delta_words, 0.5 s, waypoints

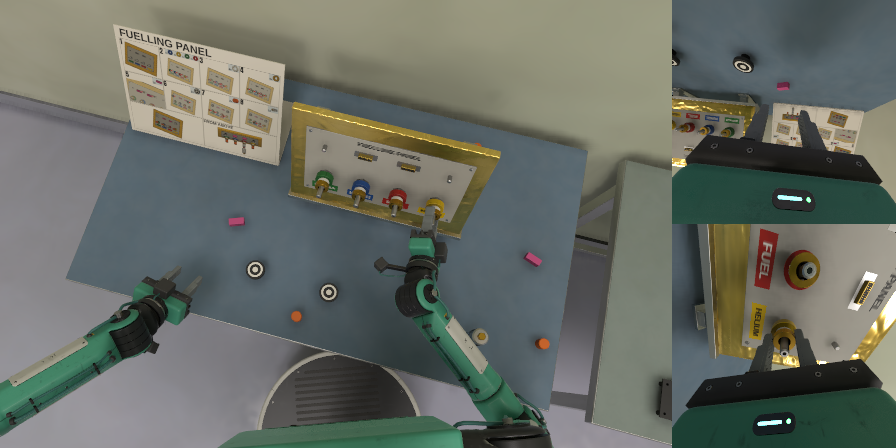R 217 1144 324, 24 31 92, -32 -87 38, 31. L -337 1164 190, 30 71 64, -90 -1 43, 44. Base. Camera 1324, 0 97 26, 100 0 0

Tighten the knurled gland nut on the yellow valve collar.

R right 1 near 1 tipaway 1 cw 1 tipleft 1 open 13 L right 0 tipaway 0 B500500500
